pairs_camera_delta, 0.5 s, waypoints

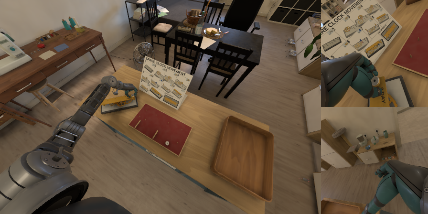R 503 527 256, 26 -37 89, 83 56 -1, 96, tips 15 -12 123, 21 106 124, 4 106 125, -13 107 122. L -231 -95 874, 0 53 85, -86 43 -27, 32, tips 15 -23 125, 23 -71 125, 6 -70 125, -10 -40 66. Base. Head 36 59. Camera 786, 0 -52 -85

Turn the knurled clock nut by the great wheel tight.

R: position x=+0 y=+0 z=+0 | L: position x=+0 y=+0 z=+0 rotation rx=+0.3 ry=-6.7 rz=-11.1 grip=-1 thumb thumb_x=+0 thumb_y=+0 thumb_z=+0 index index_x=+0 index_y=+0 index_z=+0 middle middle_x=+0 middle_y=+0 middle_z=+0 ring ring_x=+0 ring_y=+0 ring_z=-1 | head pan=-0.1 tilt=+0.0
